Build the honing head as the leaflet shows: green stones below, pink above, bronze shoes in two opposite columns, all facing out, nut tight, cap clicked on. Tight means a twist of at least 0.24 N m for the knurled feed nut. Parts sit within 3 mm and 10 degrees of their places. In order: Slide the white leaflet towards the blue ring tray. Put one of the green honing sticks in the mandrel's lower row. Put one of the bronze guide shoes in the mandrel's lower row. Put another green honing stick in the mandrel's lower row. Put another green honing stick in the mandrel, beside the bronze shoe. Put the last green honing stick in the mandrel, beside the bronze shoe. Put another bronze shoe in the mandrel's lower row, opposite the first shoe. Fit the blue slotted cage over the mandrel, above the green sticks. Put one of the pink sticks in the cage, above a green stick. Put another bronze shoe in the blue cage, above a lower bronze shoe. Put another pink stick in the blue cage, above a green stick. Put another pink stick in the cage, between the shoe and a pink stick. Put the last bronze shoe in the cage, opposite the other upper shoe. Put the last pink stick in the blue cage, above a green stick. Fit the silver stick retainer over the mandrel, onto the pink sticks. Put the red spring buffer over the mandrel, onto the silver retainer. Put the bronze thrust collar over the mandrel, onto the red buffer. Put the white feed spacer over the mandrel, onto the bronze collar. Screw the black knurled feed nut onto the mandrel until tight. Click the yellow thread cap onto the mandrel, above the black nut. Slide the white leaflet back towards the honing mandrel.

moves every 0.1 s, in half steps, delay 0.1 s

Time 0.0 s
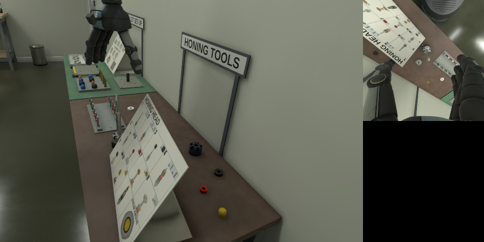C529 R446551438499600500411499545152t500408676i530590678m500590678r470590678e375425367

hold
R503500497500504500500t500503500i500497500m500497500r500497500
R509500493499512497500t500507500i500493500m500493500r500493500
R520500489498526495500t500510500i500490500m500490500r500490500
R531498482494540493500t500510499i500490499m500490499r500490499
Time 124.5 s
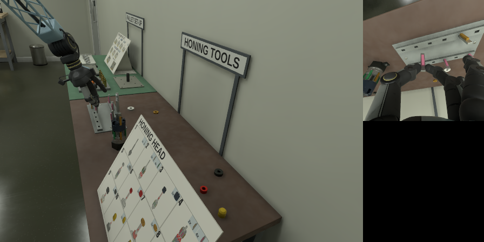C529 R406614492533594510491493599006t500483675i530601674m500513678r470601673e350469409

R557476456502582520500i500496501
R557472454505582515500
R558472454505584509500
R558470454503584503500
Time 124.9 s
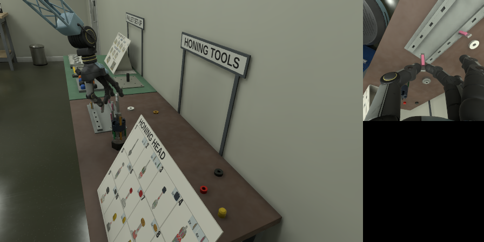C529 R418609482520598496551493586006t500483675i530595676m500513678r470595676e357469408

R556470452498582499500
R557468450493582497500
R556468452486582497500
R556468452484580498500
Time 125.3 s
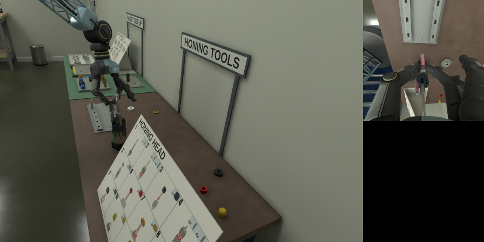C529 R428603473514598487589493546006t500483675i530594676m500513678r470595676e358470409

R557470450479578498500
R555474449478576502500
R546484456479566504500
R538492459483554506500
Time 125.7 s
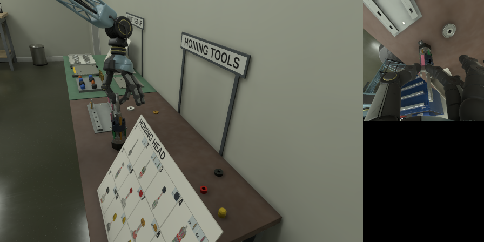C529 R441595461499595468598495480006t500483675i530594676m500513678r470595676e364477417

R523502470487536505500
R511510479492518503500
R502508490497506503500
hold
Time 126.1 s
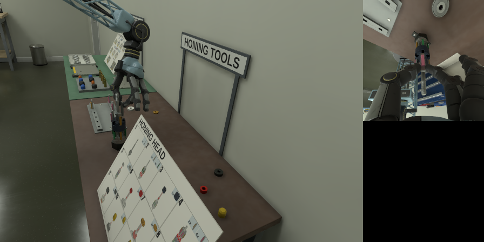C529 R446595454485591461589495454006t500483675i530594676m500513678r470595676e371483421

hold
hold
hold
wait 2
R500502500497500497500
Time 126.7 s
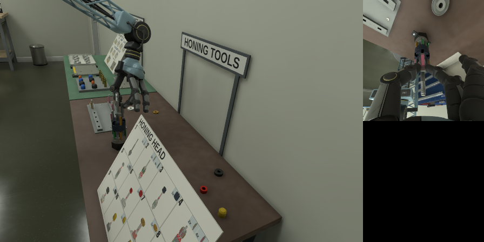C529 R447595453484591461588495453006t500483675i530594676m500513678r470595676e371483422

R498504499
R495508496499502497500
R495512491
R497512497
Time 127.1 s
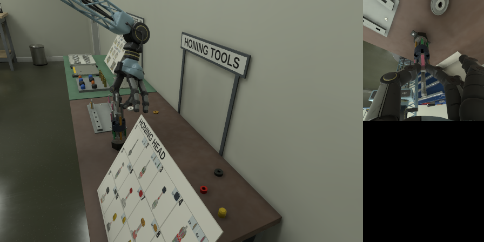C529 R446596453485590460588493452006t500483675i530594676m500513678r470595676e370483422

R499512502
R502508501
hold
hold
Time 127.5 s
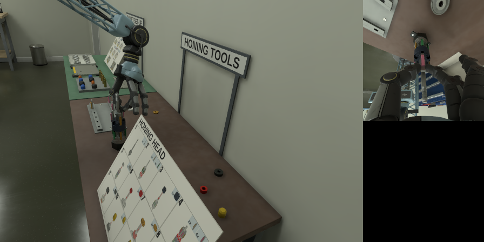C529 R446599453485590460587493452006t500483675i530594676m500513678r470595676e371484423

hold
hold
R500508500
R499514502t500508497m500488495
R499516502t500503499m500496499
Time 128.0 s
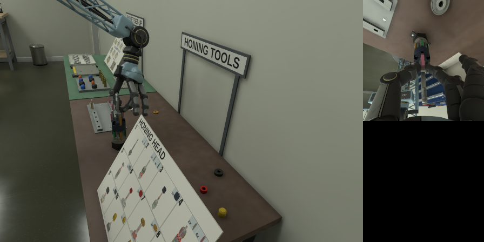C529 R446600453485590460587493452006t500483675i530594676m500513678r470595676e371484423

R500512500t500499500m500501500
R501508498
Rt500499500
Rt500499500m500500499
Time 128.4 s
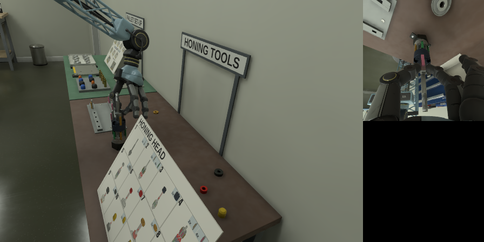C529 R446602453485590460587493452010t500482676i530594676m500515678r470595676e371485424

Rt500497500i500504498m500503500r500504498
Rt500493500i500512494m500508500r500512494
Ri500516491r500517491
Rt500496500i500520488m500505500r500516490
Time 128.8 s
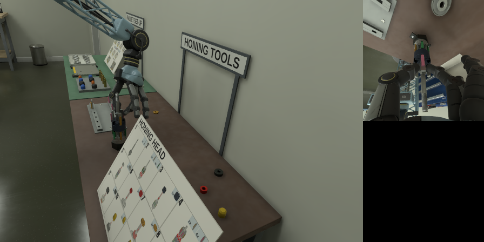C529 R446602453486590460587493452018t500478676i530601673m500519678r470602673e371485424

R500498500t500499500r500513491
R501488503500498500500i500510493r500510493
R501476507i500508494r500510492
R499470519505490498500i500507495
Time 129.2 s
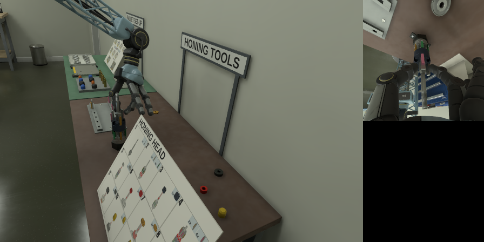C529 R446600453486590460588493453024t500475676i530618662m500522678r470619662e371485424

R496474531510478496500i500505496r500504496
R487488542516462492500
R479502552523448492500r500502498
R471510560528436494500i500503497r500504496
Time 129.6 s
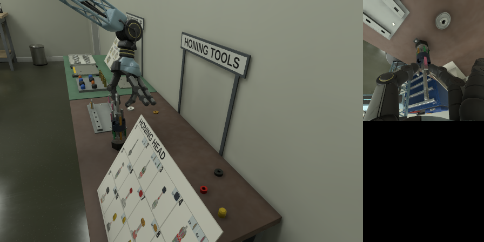C529 R445597459495594465594493467024t500475676i530623659m500522678r470622660e367481420

R468516563531430498500
R467522564530426501500
R467526564526424504500
R467528566521422506500
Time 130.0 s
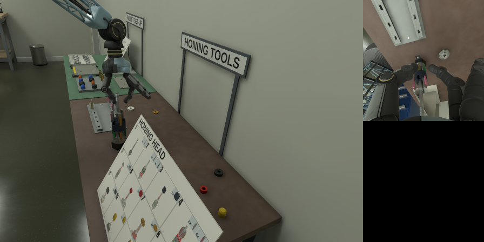C529 R438601475510599490597493524024t500475676i530622659m500522678r470622660e363473412

R468526567515422506500
R468528569507422505500
R467530571500422500500
R466528573496422494500
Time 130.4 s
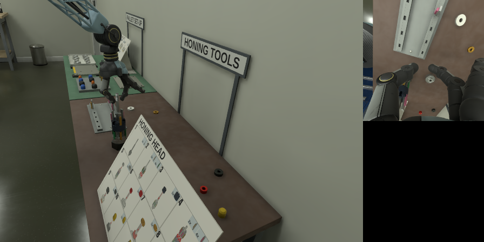C529 R431607490508600502567493574024t500475676i530622659m500522678r470622660e368474410

R465528570496422490500
R463528569495422485500
R464528567495424481500
R465528565499426476500
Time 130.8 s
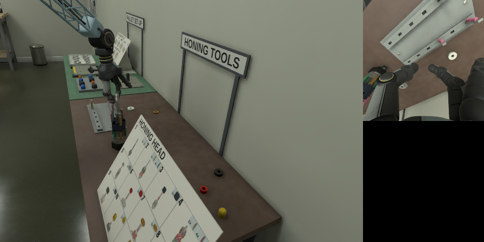C529 R424612503513599504521493598024t500475676i530622659m500522678r470622660e369479417

R467530560504430476500
R471526551505442478500
R477524540505454483500
R486524524505470489500
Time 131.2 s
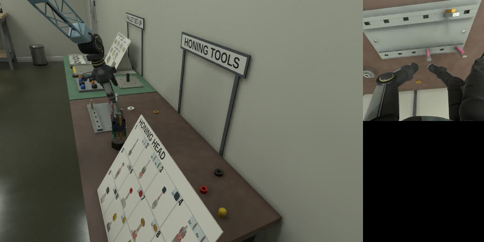C529 R418618517525596514469494595024t500475676i530622659m500522678r470622660e366482422

R493518512505484493500
R498508506503492497500
hold
hold
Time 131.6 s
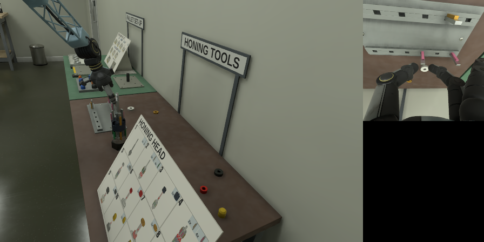C529 R416622521528594521453495588024t500475676i530622659m500522678r470622660e365483424

hold
hold
R499508497
R499514497502502501500t500502500i500502498m500498500r500503497
R499518497t500505500m500495500
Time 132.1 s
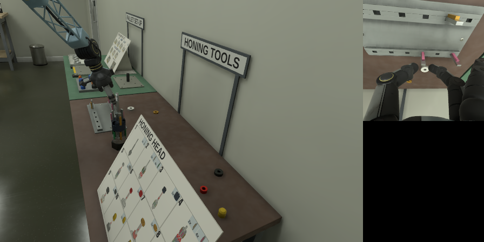C529 R416623521528594521454494588024t500475676i530622659m500522678r470622660e365483424

R501518498
R500514500t500505500i500503497m500495500
R500508500t500505500m500495500
Rt500505500m500495500
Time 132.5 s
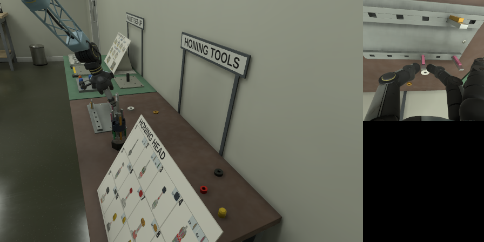C529 R416627521528594521454493589014t500480676i530621660m500517678r470621661e365484426

Rt500505500m500495500
Rt500501499m500497499
Rt500505498i500502498m500491496r500502499
Rt500509496i500498502m500484493r500497502
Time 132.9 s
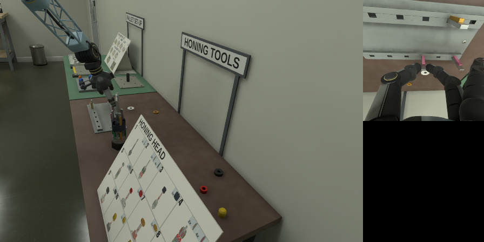C529 R416627520528594521454493589009t500483676i530621661m500515679r470621661e365485426

R500490500t500511495i500494505m500483492r500493505
R498478499t500512496i500492506m500483493r500492506
R499466497t500511496i500492506r500492506
R501460492i500494504r500492505
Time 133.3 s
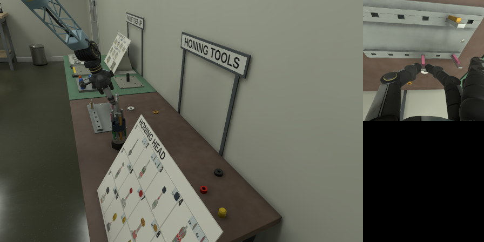C529 R415624520528594521454494589006t500484675i530614666m500513678r470614665e365484425

R502460473499496502500i500495503r500492505
R503464450499490502500i500496503r500492505
R507466425500488500500i500495503r500492505
R509466409498486499500r500492505
